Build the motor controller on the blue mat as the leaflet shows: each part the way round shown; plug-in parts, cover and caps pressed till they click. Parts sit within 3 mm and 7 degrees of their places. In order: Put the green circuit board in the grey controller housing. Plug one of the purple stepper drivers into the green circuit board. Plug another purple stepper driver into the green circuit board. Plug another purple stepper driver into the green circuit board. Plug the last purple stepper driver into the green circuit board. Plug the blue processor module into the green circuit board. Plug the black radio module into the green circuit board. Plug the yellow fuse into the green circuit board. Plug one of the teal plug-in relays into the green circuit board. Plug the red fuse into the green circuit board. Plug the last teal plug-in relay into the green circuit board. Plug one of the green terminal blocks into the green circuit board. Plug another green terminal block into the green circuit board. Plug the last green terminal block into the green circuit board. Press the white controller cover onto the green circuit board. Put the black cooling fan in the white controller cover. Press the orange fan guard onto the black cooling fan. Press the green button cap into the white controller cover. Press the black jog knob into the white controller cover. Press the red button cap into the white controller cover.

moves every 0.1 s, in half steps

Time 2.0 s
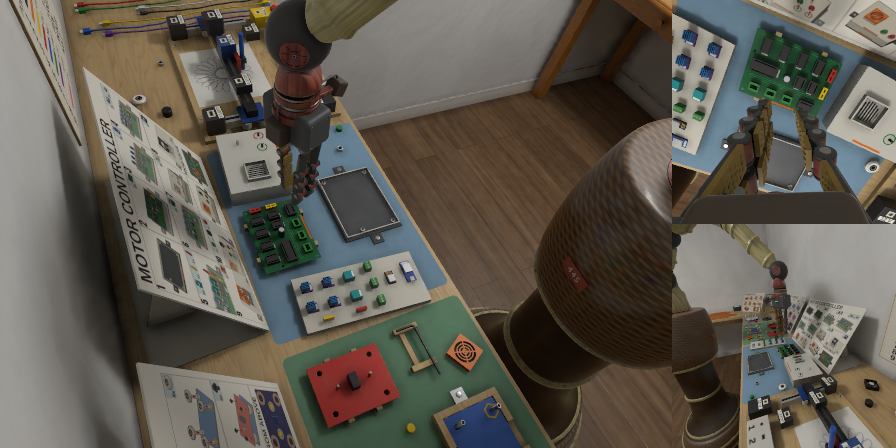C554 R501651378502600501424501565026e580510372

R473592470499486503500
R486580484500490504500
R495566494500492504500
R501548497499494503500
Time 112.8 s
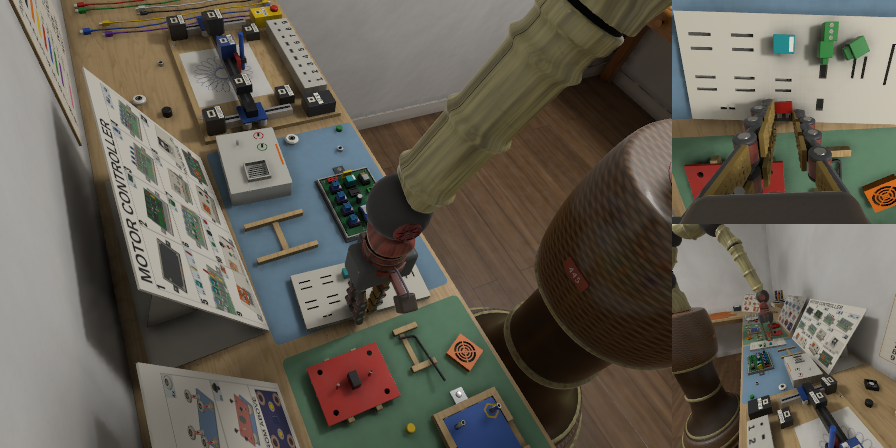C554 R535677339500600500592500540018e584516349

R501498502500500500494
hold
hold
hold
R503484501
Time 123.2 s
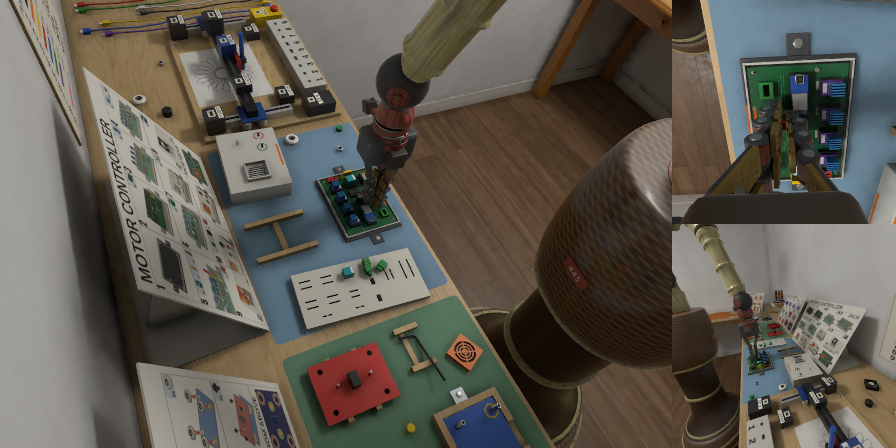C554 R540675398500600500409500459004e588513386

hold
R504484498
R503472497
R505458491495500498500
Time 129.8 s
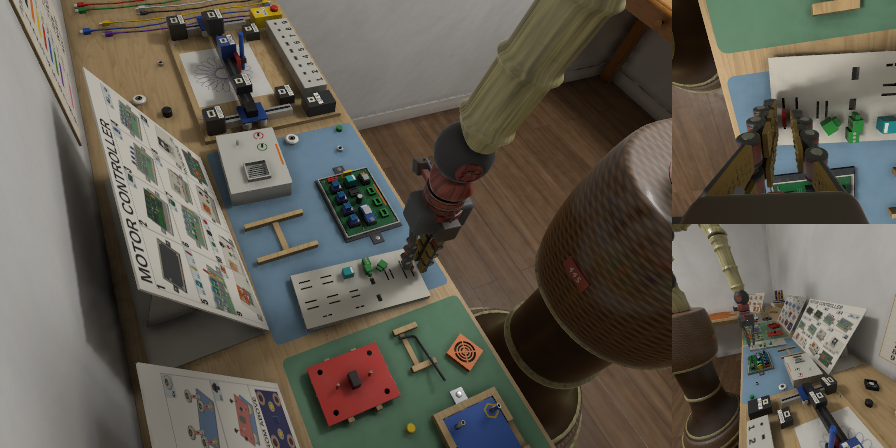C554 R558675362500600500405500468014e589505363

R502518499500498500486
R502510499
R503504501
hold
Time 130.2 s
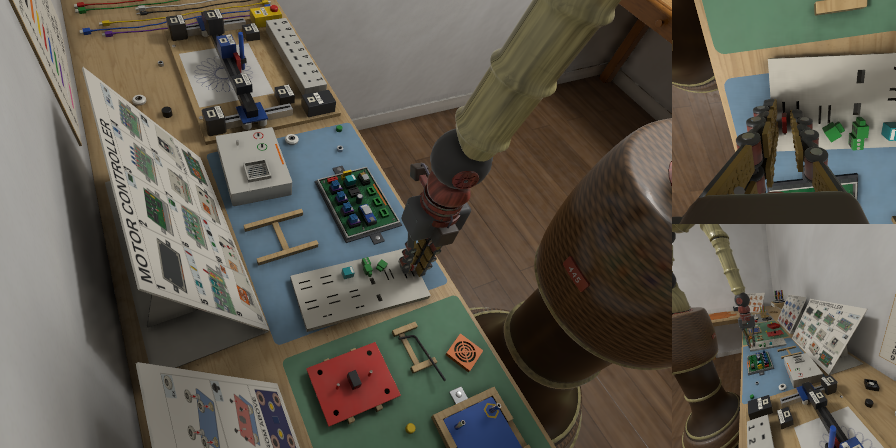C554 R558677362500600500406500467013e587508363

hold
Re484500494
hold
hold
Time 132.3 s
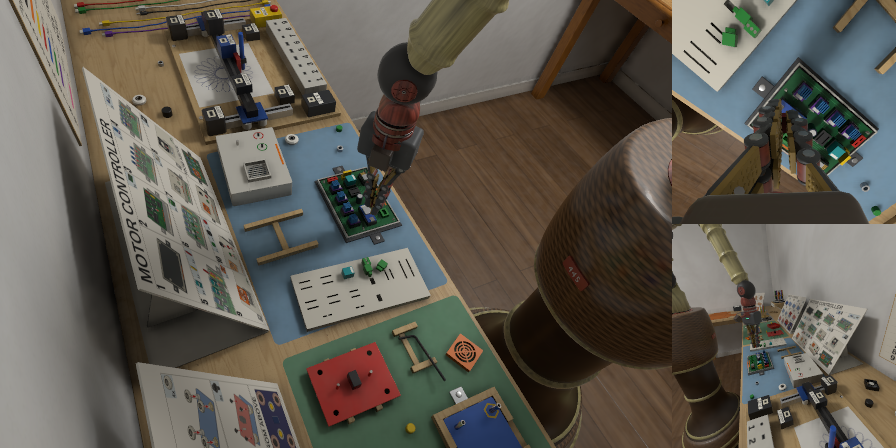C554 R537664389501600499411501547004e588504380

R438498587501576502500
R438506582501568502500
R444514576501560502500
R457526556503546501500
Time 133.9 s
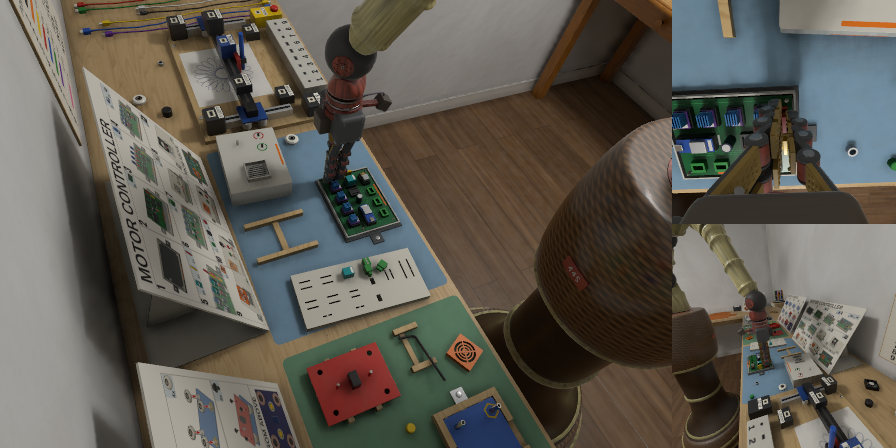C554 R520675412500600500459500591004e578520394

R504506498
R504510498
R505516498
R507518497
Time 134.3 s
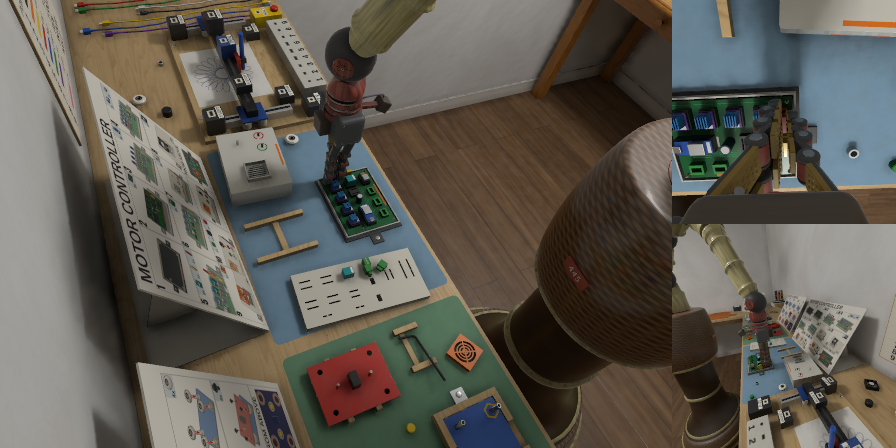C554 R520676412500600500459500591004e578521394

R509520496
R510524498
R512530497
hold
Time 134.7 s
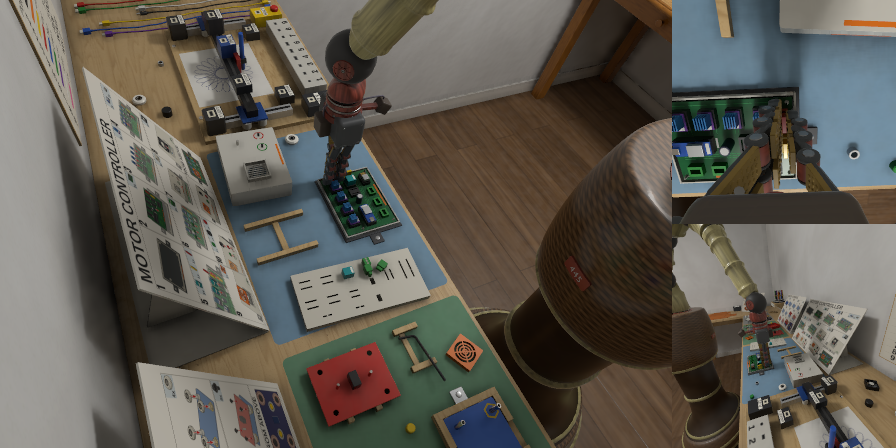C554 R520676412500600500459499591004e577522394

hold
R510522498
R507514497
R505506498
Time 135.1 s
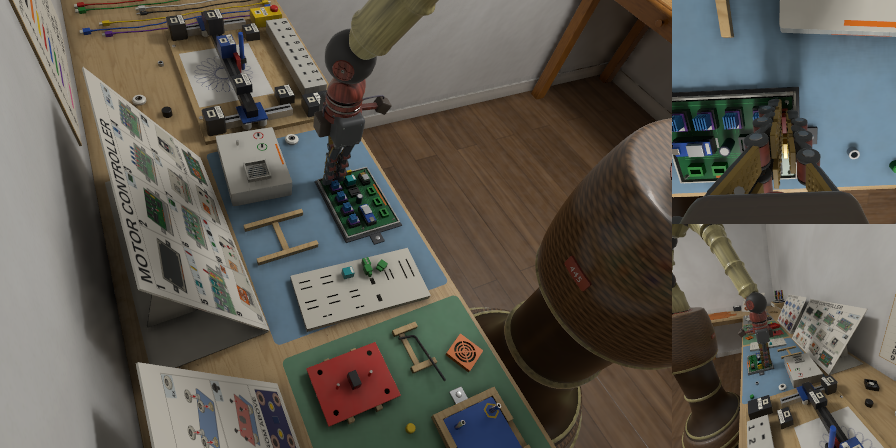C554 R520676412500600500459500591004e577522394

R504500498
hold
R504498498
hold
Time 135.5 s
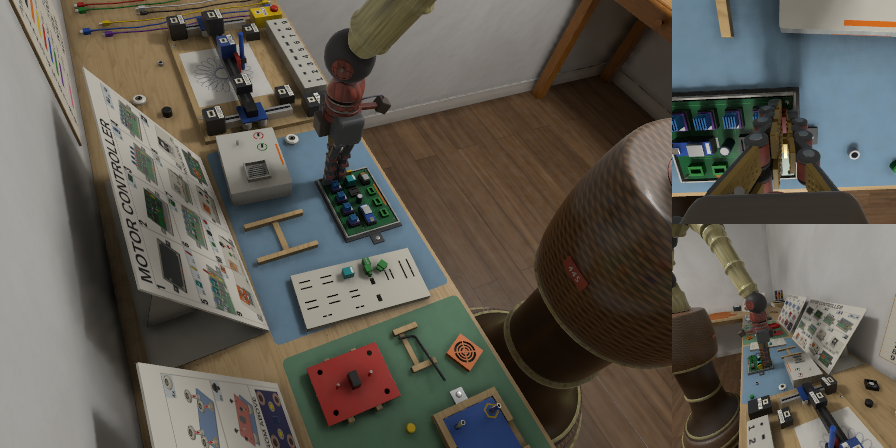C554 R520676412500600500459500591004e578521394

hold
R504498498500500500510
R504498498500500500503
hold
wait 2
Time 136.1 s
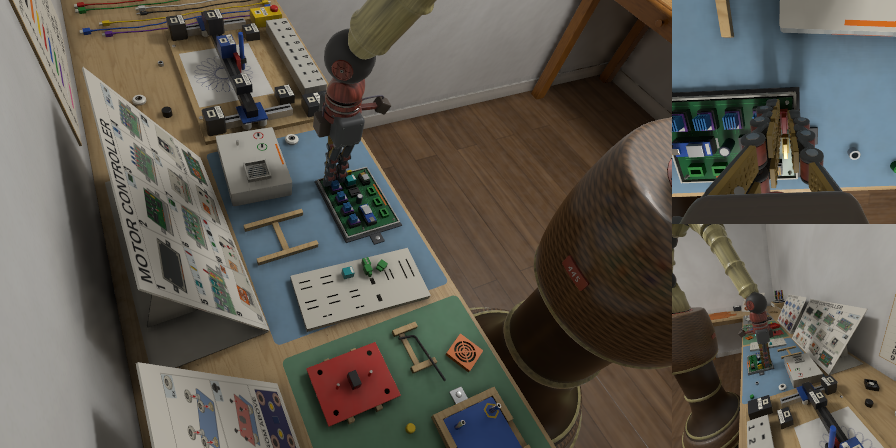C554 R520676412500600500459500591008e578521394

hold
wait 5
R503478497500498500500
R504458489500494500519
R509444461500474500500
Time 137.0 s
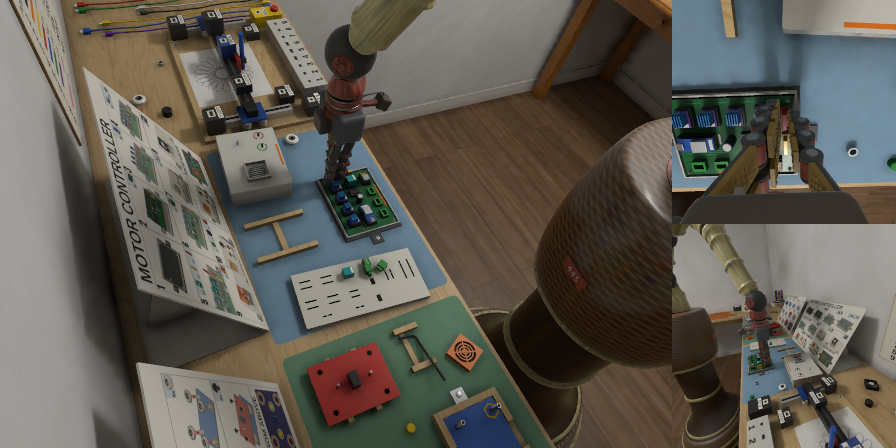C554 R520673411500600500458500591008e579518393

R514448428500452500500
R516462403500434500500
R516480394500424500500
R519494395500420500500
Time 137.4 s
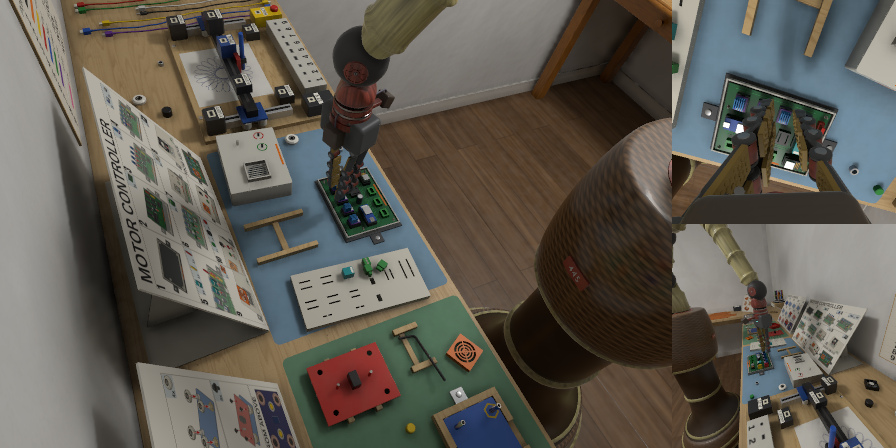C554 R523665394500600500424500565024e582510382

R519498400500420500500
R518496402500420500500
R519496400500420500500
R519498400500424500500
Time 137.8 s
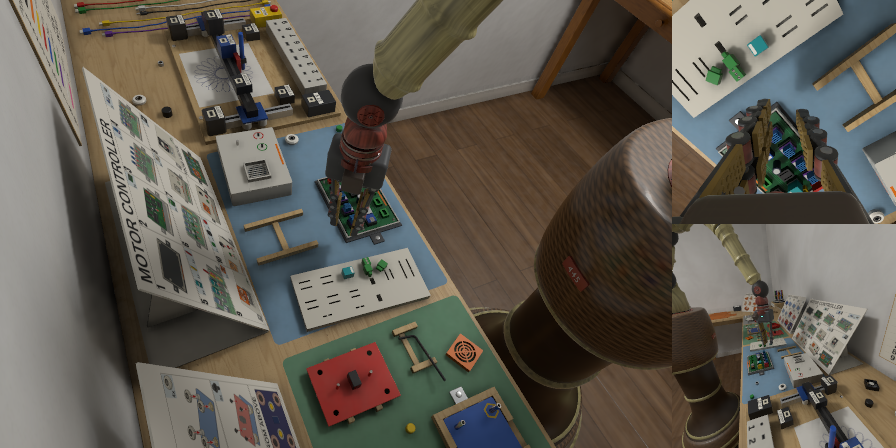C554 R526665373500600501401500513027e583508370

R519504401500432500500
R515512416498446501500
R511518436497460499500
R509522465497476499500
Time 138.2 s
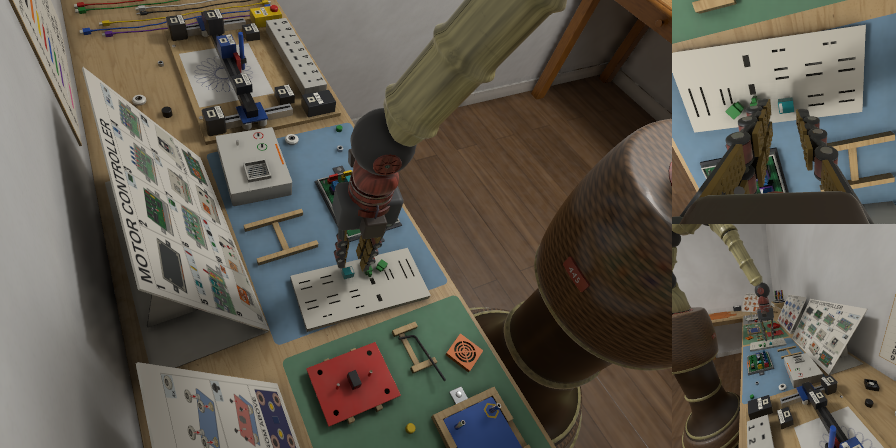C554 R529668356500600501404500473027e583509359

R504522485498488501500
hold
R503502501
hold
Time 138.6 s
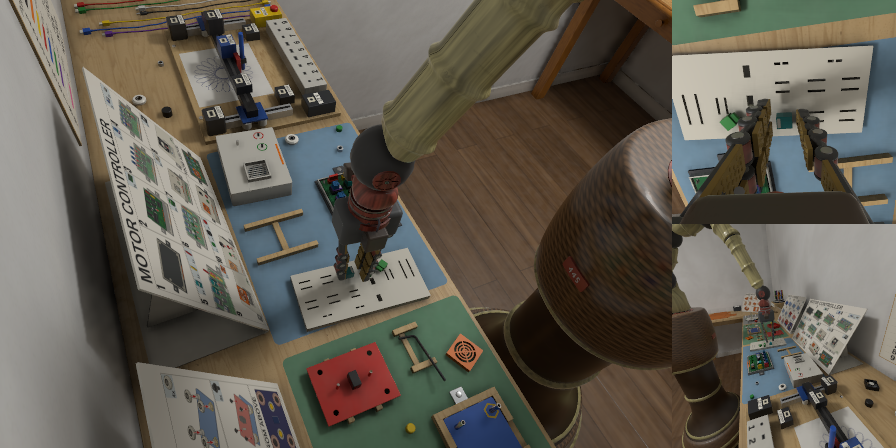C554 R529671354500600500405500467027e581511358

hold
hold
hold
R499498503
hold
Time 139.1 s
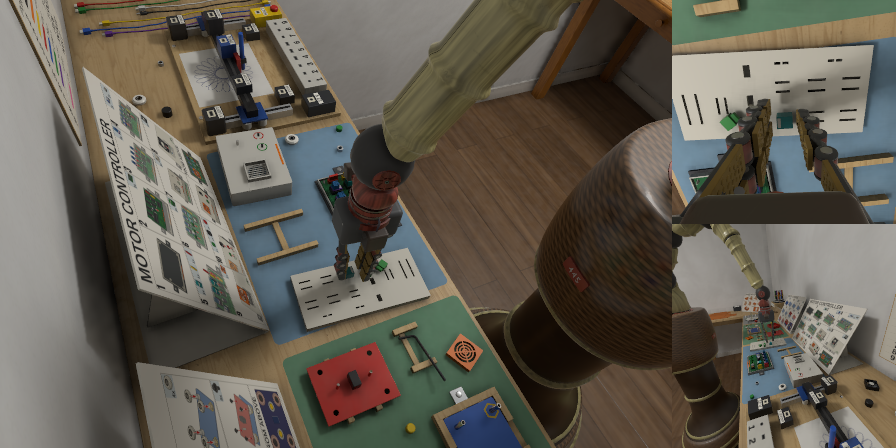C554 R529672354500600500405500468027e581511358

hold
hold
R501506502
R501514502
R501518502
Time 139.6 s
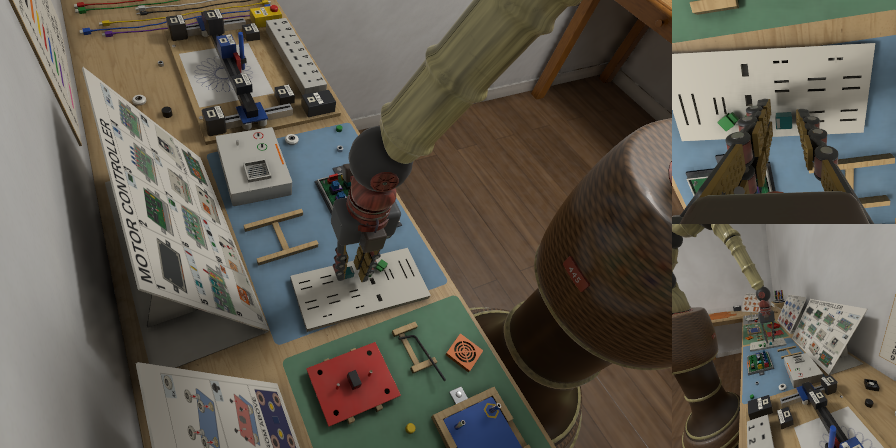C554 R529673354500600500405500468027e580513358

R501514502500500500483
R501508502
R503502501
hold
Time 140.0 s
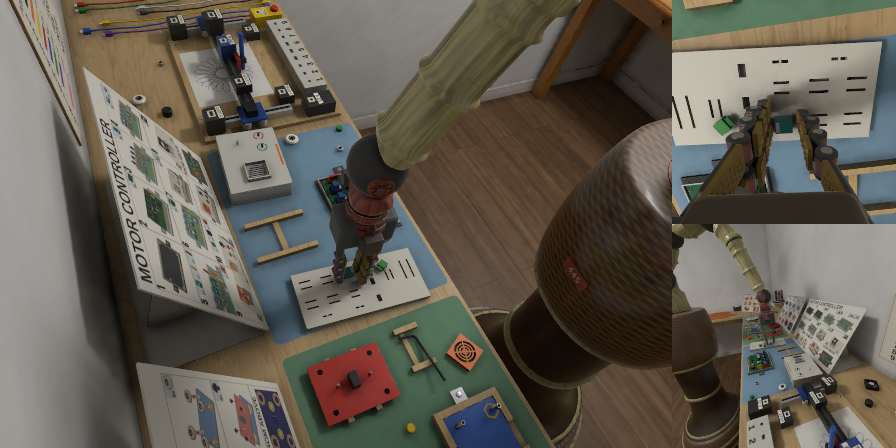C554 R529676355500600500405500468027e579515358

hold
hold
hold
hold
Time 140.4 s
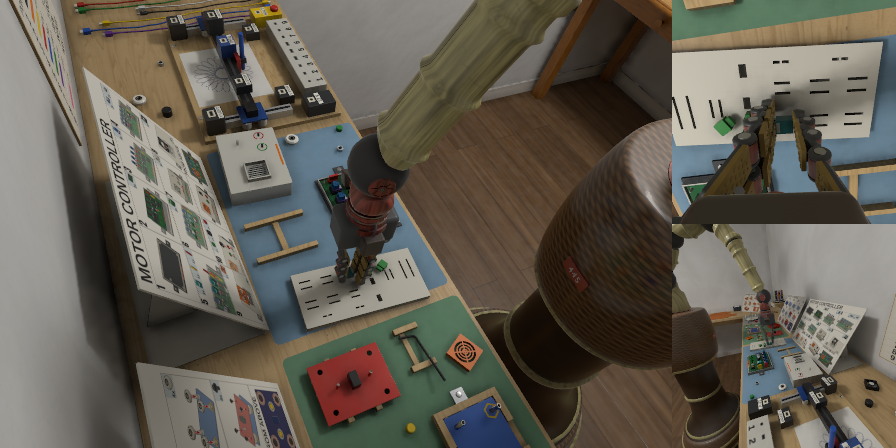C554 R529676355500600500405500468018e579515358

hold
R502488499
R503478501
R502460510
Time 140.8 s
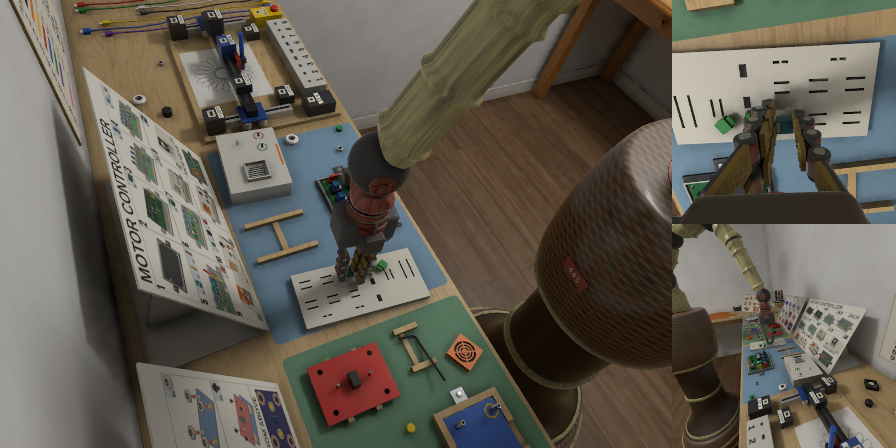C554 R529674354500600500405500468018e580513358

R504448524
R508446556500498500500
R510456585500494500500
R510472605499494498500
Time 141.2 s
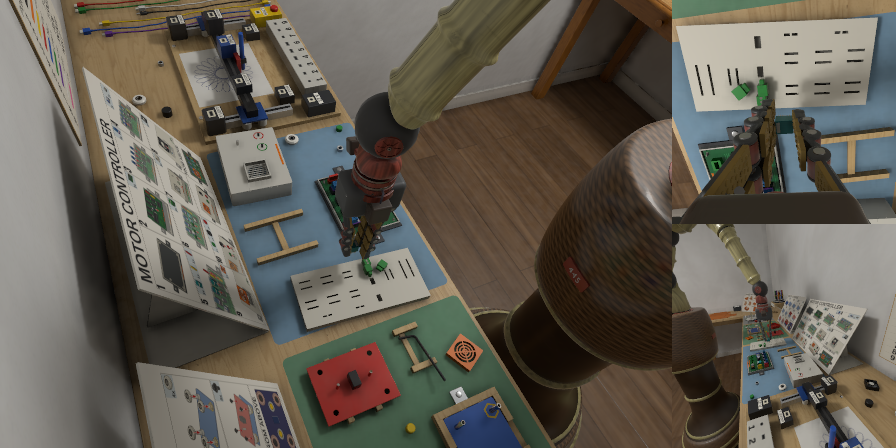C554 R530665365499600500406499466018e585506365

R510484610501494497500
R508494610502494499500
R509498608503494501500
R510506601503496501500
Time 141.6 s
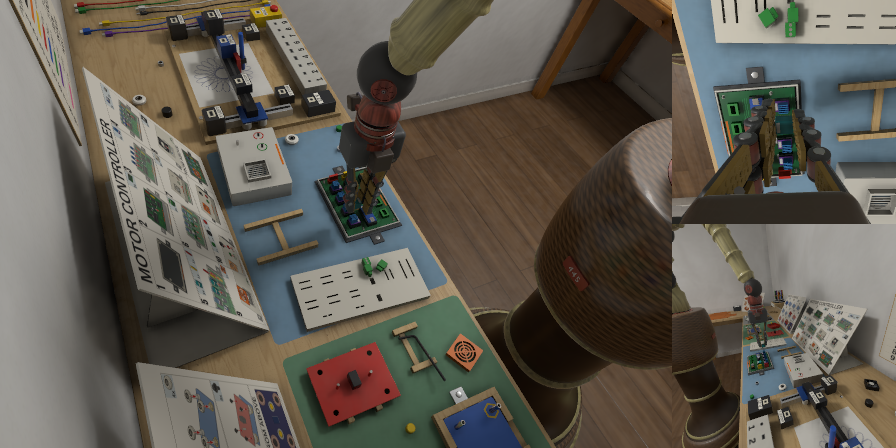C554 R532663387500600499408500462018e586505379

R511514589503496501500
R509526568
R507534545502498499500
R504532523
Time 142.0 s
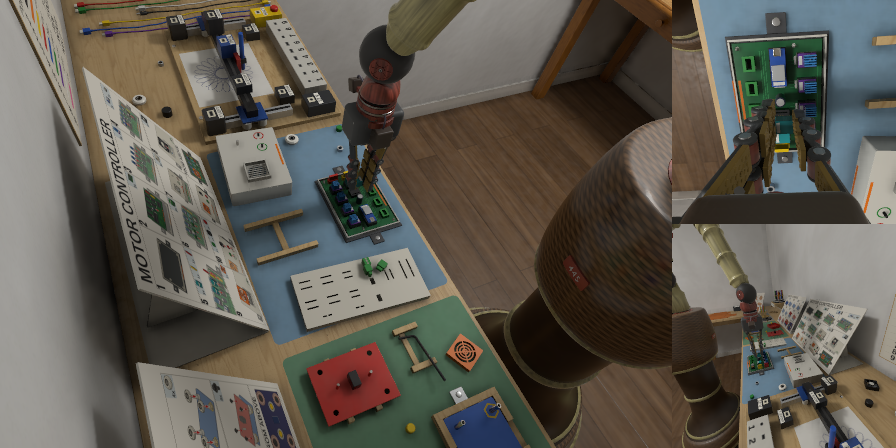C554 R533668402500600499408500460018e585510388

R503526507503498501500
R502512499
hold
hold
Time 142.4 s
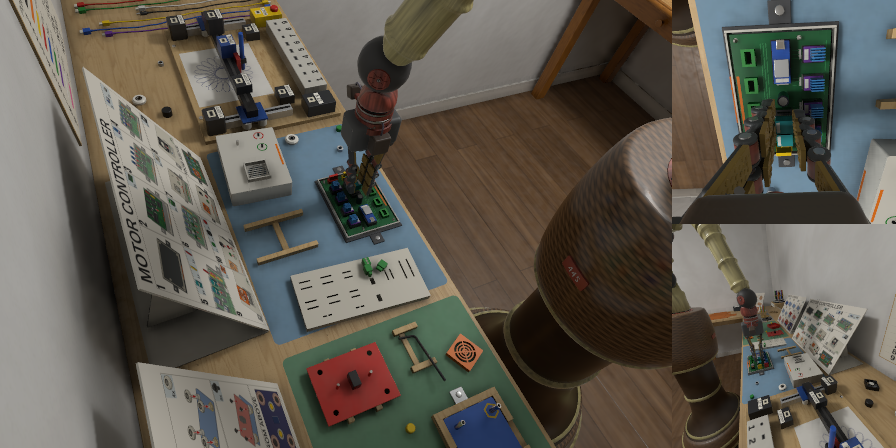C554 R533672403500600501409500459018e584512389

hold
R502498499
R503500497
R503502497
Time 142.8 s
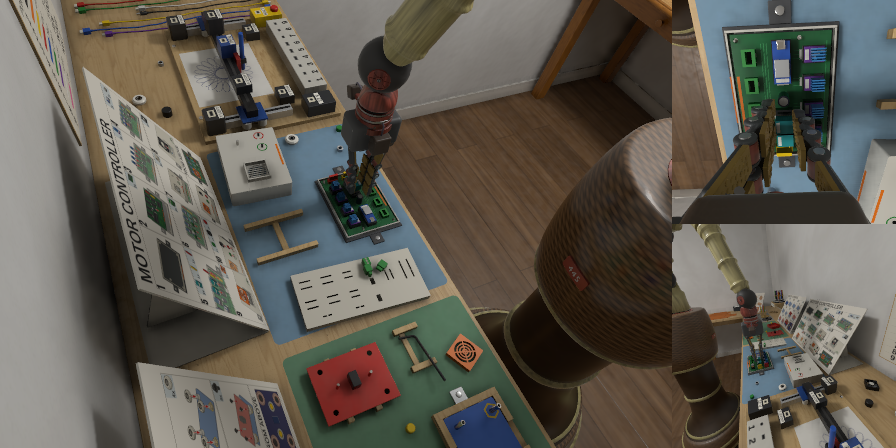C554 R533672403500600500409500459018e584512389

R503504497
R502504499
R504508498
R506512499
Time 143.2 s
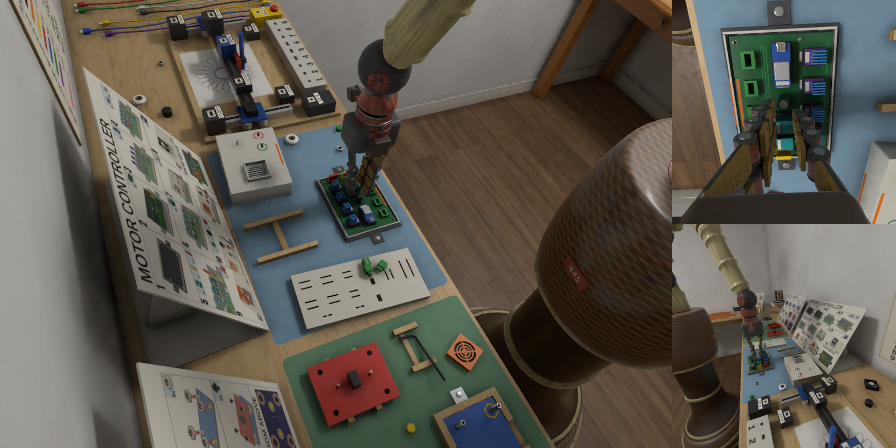C554 R533673403500600501409500459018e583513389

R508516499
R508522499
R510524498
R510528498
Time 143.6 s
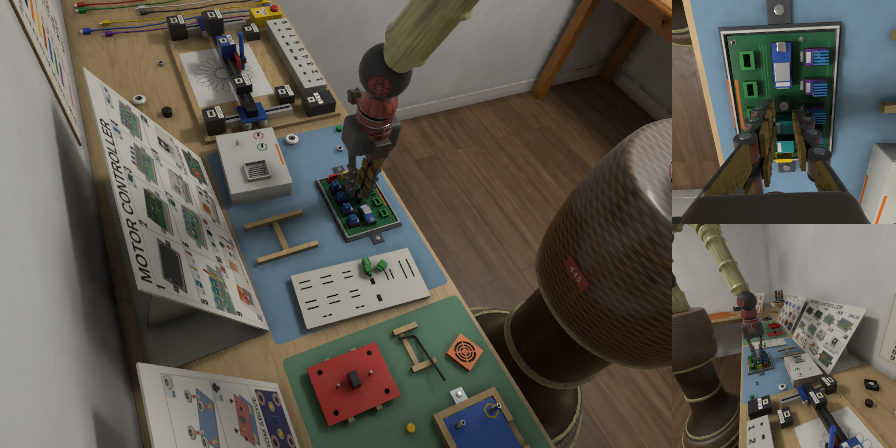C554 R533675403499600501409500459018e582514389

R512528497
R512530497
R512528497
R510522498
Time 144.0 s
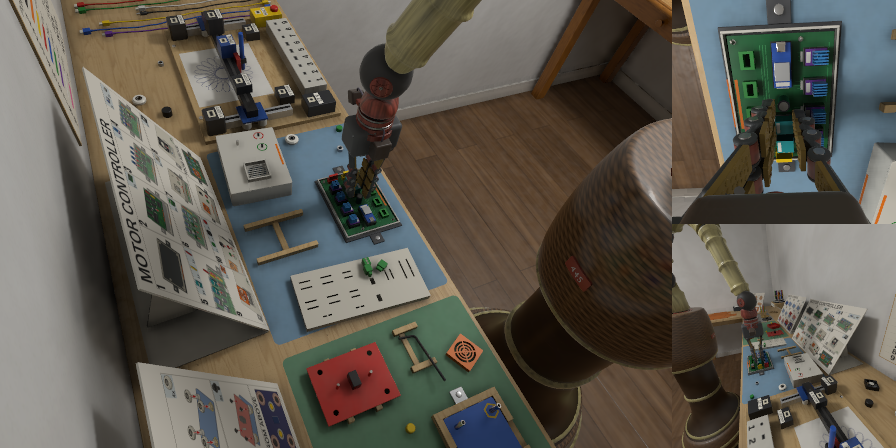C554 R533675403499600501409500459018e582515389

R508514499
R506506499
R504500498
R504498498
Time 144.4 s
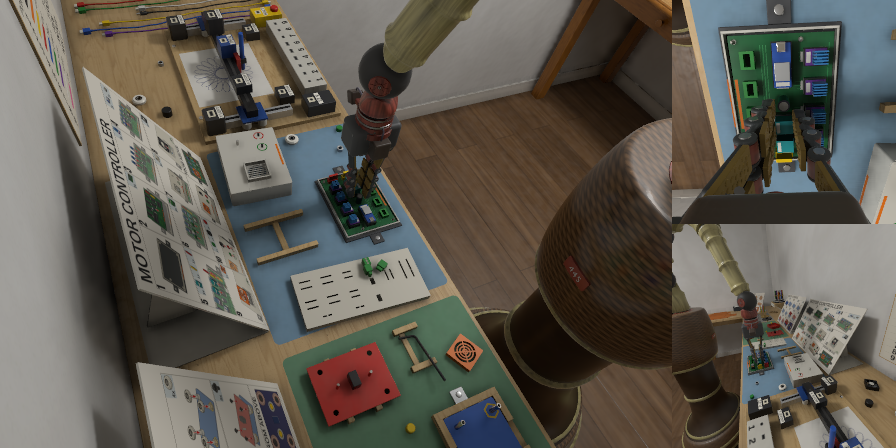C554 R533675403500600501409500459018e583514389

hold
hold
R504498498500502500510
R504498498500502500506
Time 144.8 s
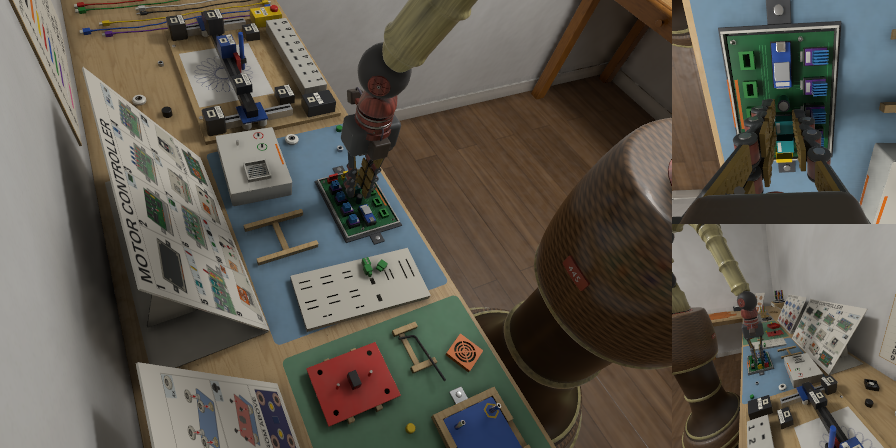C554 R533675403500600501408500460018e583514389

hold
hold
hold
hold
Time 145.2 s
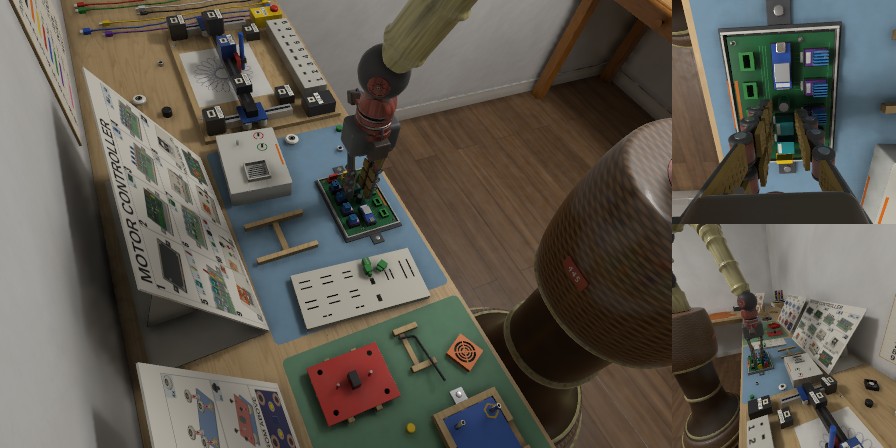C554 R533675403500600501408500460024e583514389

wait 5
R504496498
hold
hold
hold
R502480495500502500500
R505462487497510499503
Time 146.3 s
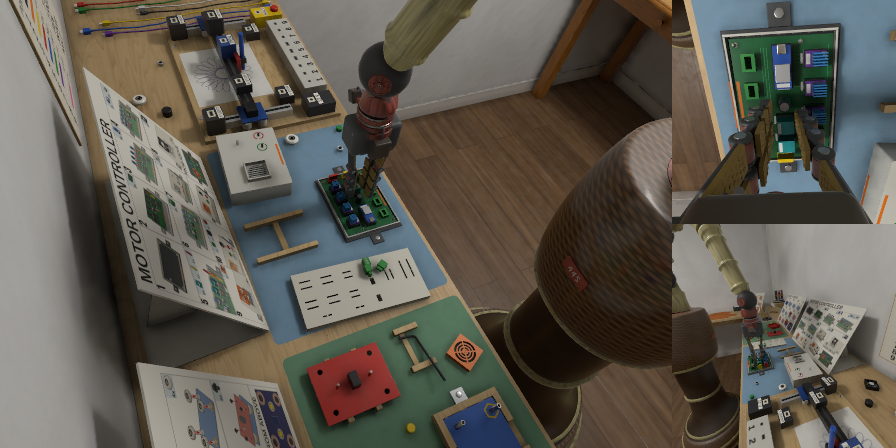C554 R533673402500600500408500461024e583513388

R515452460493530499500
R528458435489552496500
R533472417488564497500
R530484414487570499500
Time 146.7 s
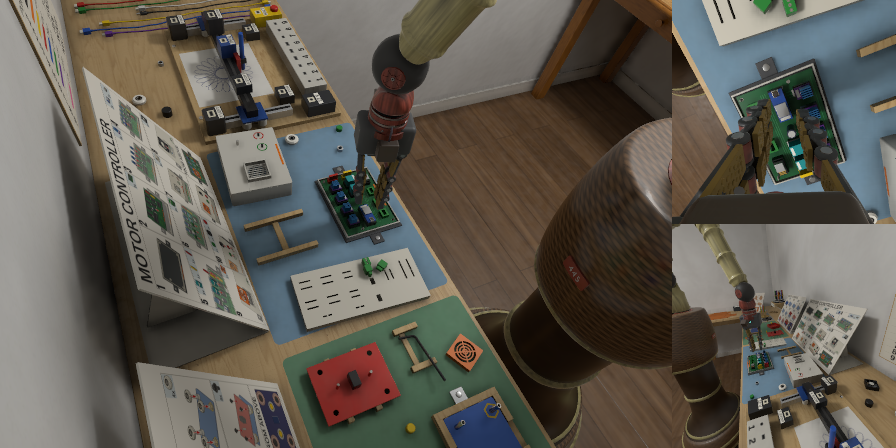C554 R538666389500600494400500497027e588506383

R530494416483572501500
R531498418484572503500
R534502415485570505500
R533506413487564506500
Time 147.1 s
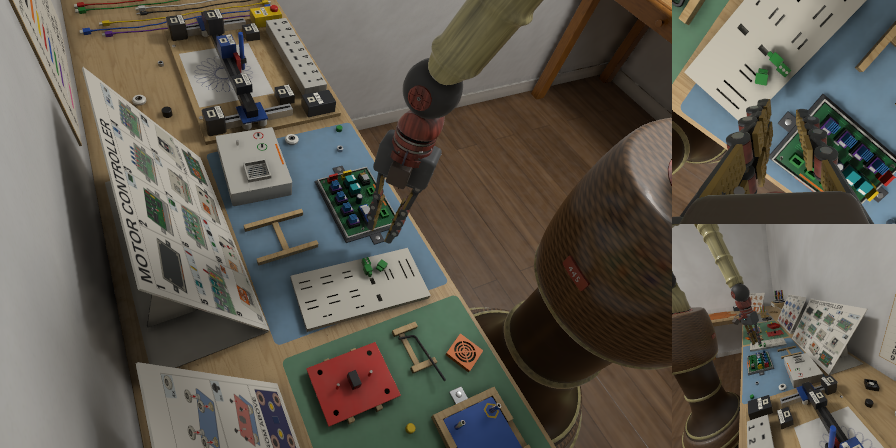C554 R544666372492599485411500546027e591502377

R526516436489546505500
R516522462493526503500
R507518486496512502500
R505506496
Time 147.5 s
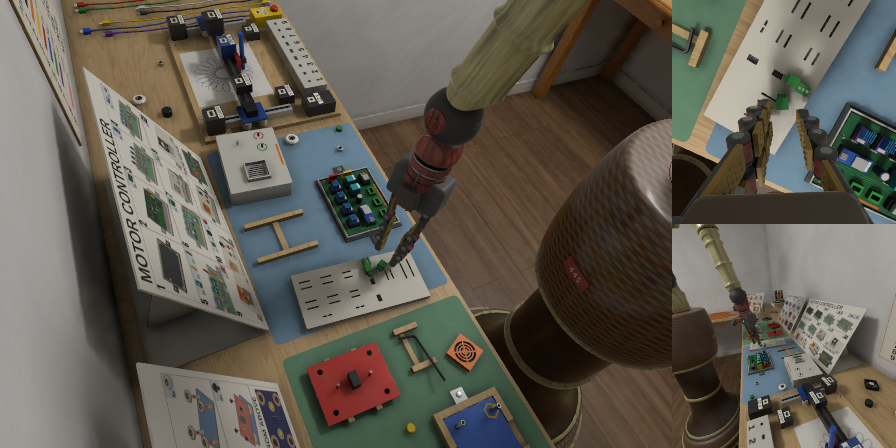C554 R547670365487598484421500561027e594505372

hold
hold
R503508497
R501520493499500498500
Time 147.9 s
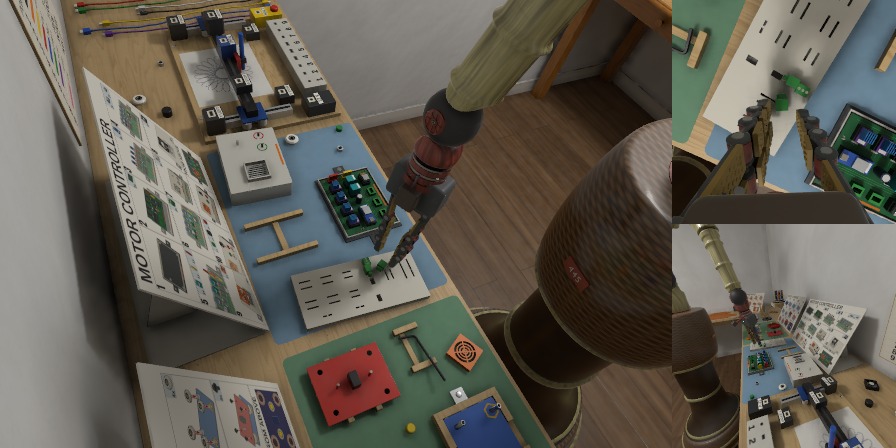C554 R547671364488598483421500561027e594506372

R504528494
R501524497500500500482
R504516500
hold
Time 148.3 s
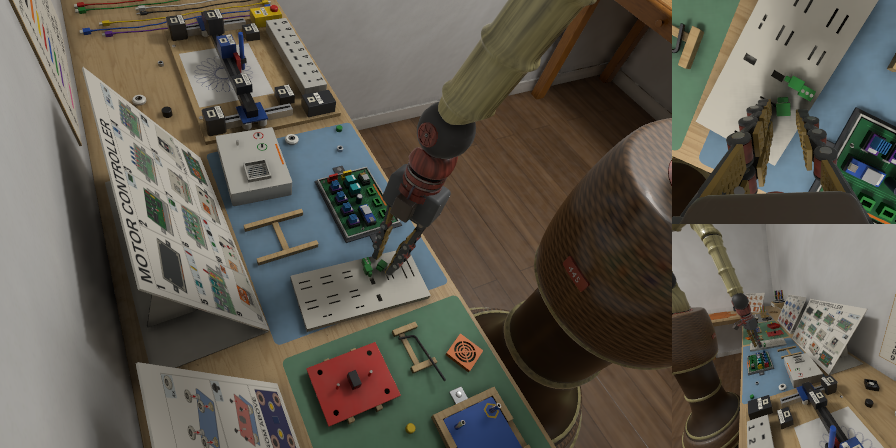C554 R547676364488598483421501561024e592510372

hold
R502498499
hold
hold
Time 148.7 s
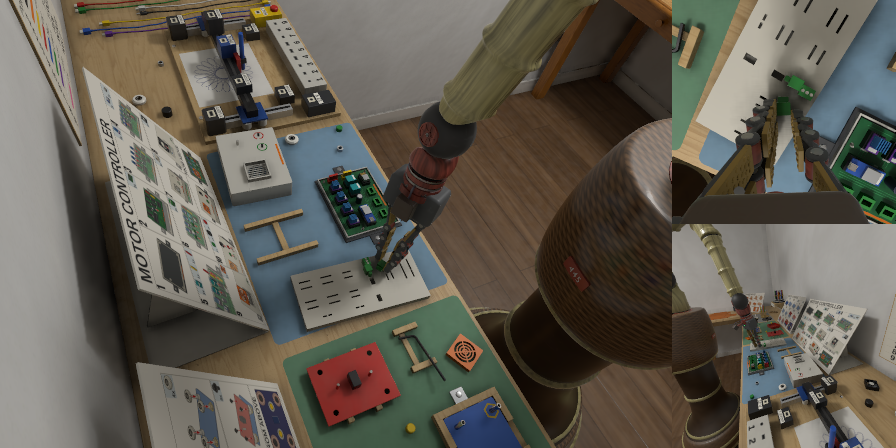C554 R547676364488598483421501561014e592510372

hold
hold
R502484499
R504474498500498500500
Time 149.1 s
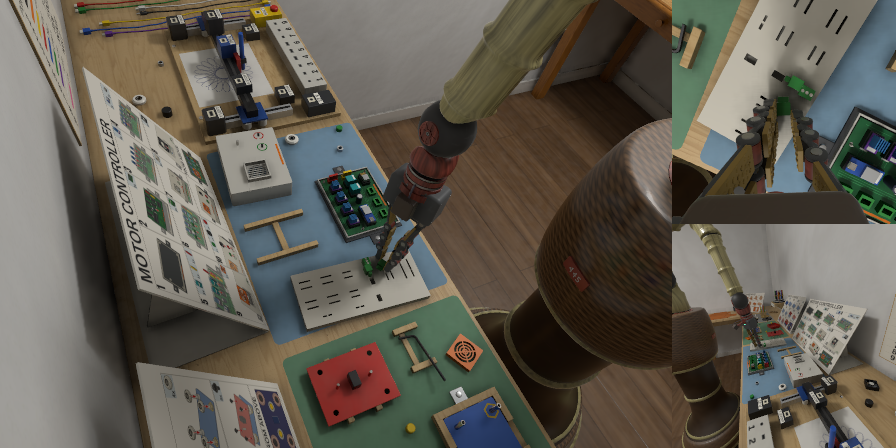C554 R546674364488598483421501561014e592510372

R507474490506490495500
R512486484515480489500
R511492480520474487500
R510498483521474488500
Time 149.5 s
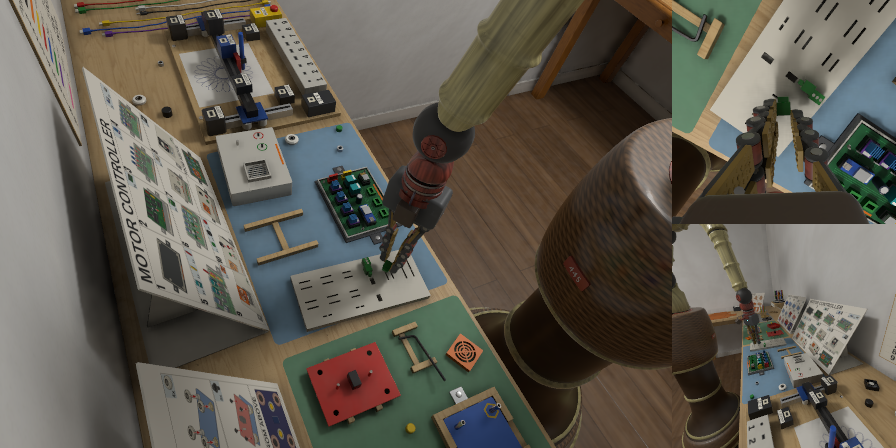C554 R548672361497600492413501549014e586504367

R509498485519476489500
R510496489520476491500
R511496491526472490500
R512498488531466491500
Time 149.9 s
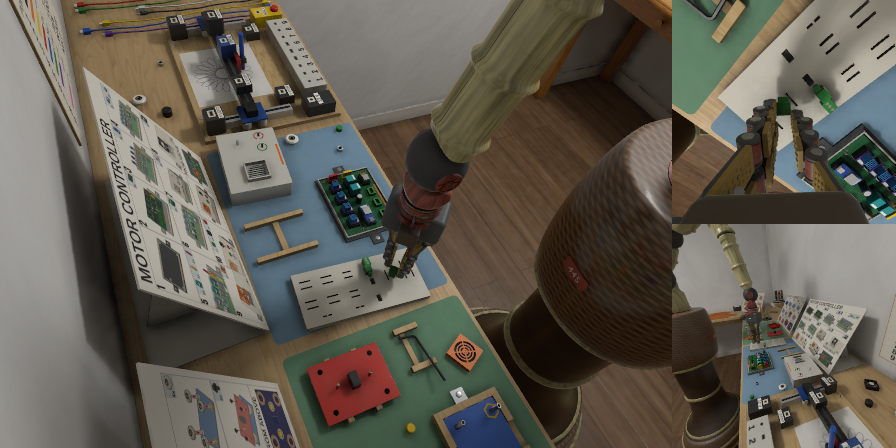C554 R550672359504600509405501532014e583504358

R507496486535462491500
R508496488541460493500
R508496488541458495500
R509496487541458499500
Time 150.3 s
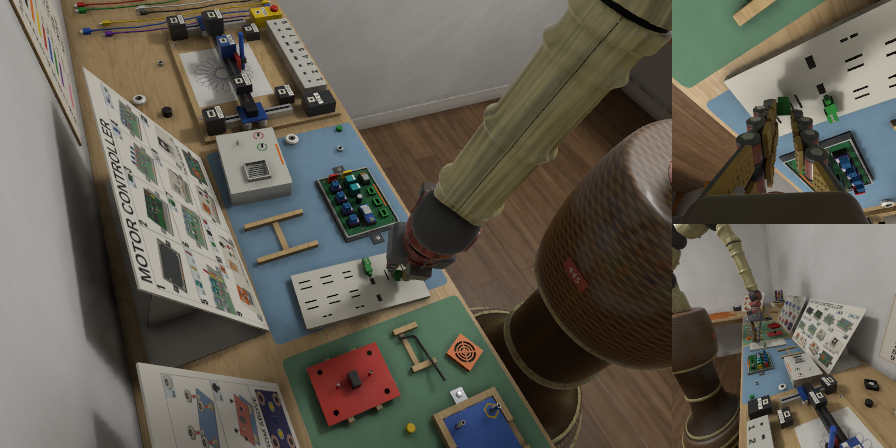C554 R551672356502593536400501504014e584508343

R508496490540458502500
R508496490539458504500
R507496490540458506500
R506496489540458511500
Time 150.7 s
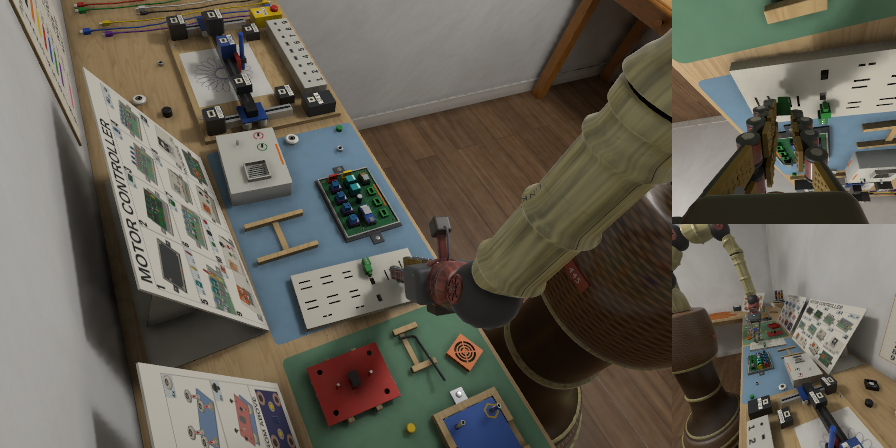C554 R551671354485579559403501474014e587515327

R508498490539458513500
R508498490538458516500
R507498490535458519500
R506498489533458520500
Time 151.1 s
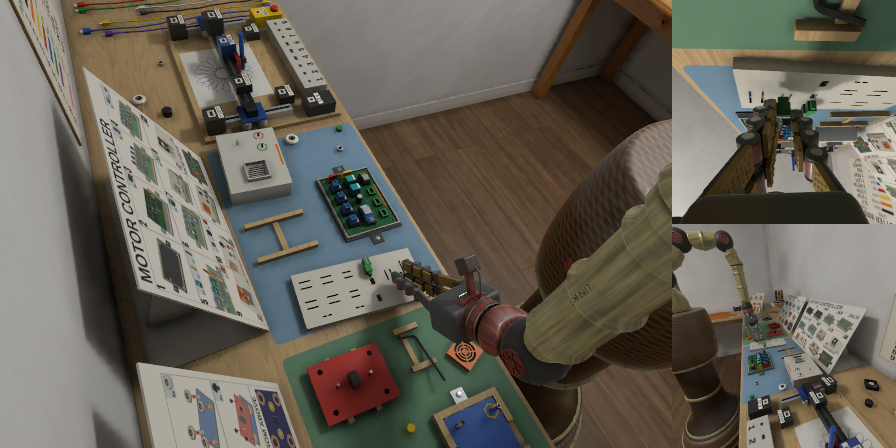C554 R552671350457559568415500447014e593525313

R508500488532458523500
R509500487531458525500
R509504487527462525500
R508510490521470521500
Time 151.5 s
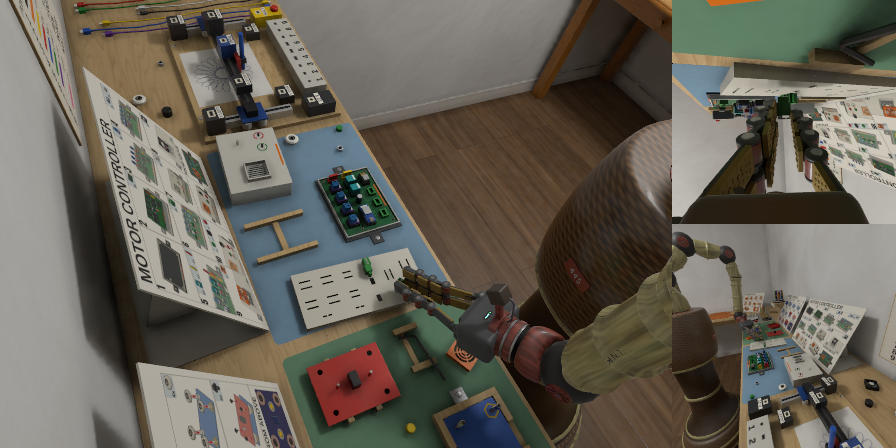C554 R553672346430536562433500425014e598541302

R506510495513482514500
hold
R502498504500498500500
hold
